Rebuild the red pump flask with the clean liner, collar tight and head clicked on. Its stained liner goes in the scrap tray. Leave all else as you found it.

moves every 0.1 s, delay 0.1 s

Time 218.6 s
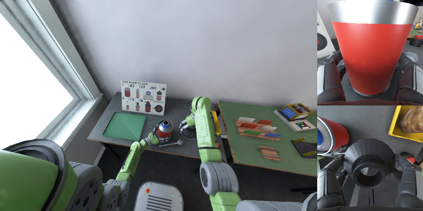C548 R552660342501600500599499511107t520437648i518560647m482561647r482438647e551610266 L513698356581512558558500419103t518560648i518441647m482442647r482560647e453647256

R446488518500475501500
R446494518500475501500t498541499i501440491m501438491r501563491
R447501517500475501500i501440491m501438491r501563491
R451505515500477500500i501441491m501438491r501563491
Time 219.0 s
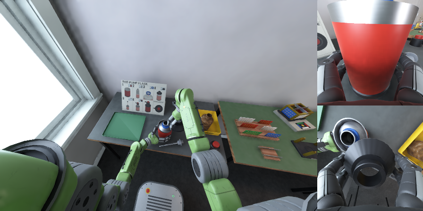C548 R531655350501600500589499546107t520437648i518560647m482561647r482437647e543605275 L513698356581512558558500419103t518560648i518441647m482442647r482560647e453647255

R460509512501481500500i501441491m501438491r501563491
R472512508501486501500i501441491m501438491r501563491
R487517504501493501500i502441491m502438491r502563491
R496522501i502441491m502438491r502563491
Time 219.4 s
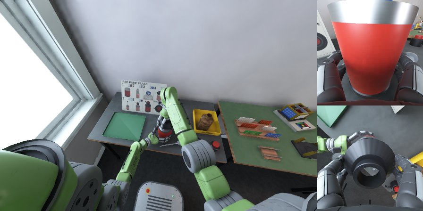C548 R513659355501600500572499569107t520437648i518560647m482561647r482438647e536605282 L513698355581512558558500419103t518560648i518441647m482441647r482560647e454647255

R501521499501500501500i502441491m502438491r502563491
R502516499i502441491m502438491r502563491
R501509499i502441491m502438491r502563491
Ri502441491m502438491r502563491
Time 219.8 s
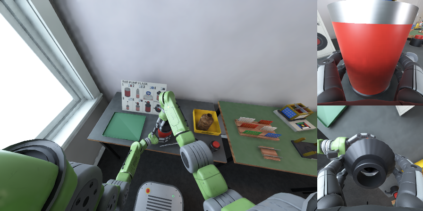C548 R513666356501600500571499570107t520437648i518560647m482561647r482438647e536608282 L513698355581512558558500419103t518560648i518441647m482441647r482560647e453647255

Ri502441491m502438491r502563491
Ri502441491m502438491r502563491
Ri502441491m502438491r502563491
Rt498541499i502441491m502438491r502563491
R502499499i502441491m502438491r502564491
Ri502441491m502438491r502564491
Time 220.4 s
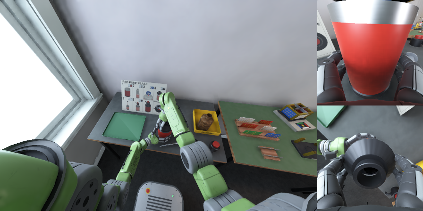C548 R513667356500600501572499570107t520437648i518560647m482561647r482438647e536609282 L513698356581512558558500419103t518560648i518441647m482441647r482560647e453647255

Ri502441491m502438491r502564491
Ri502441491m502438491r502563491
Ri502441491m502438491r502563491
Ri502441491m502438491r502563491
R500500499i502441491m502438491r502564491
R501502499500500501500i503441491m503438491r503564491
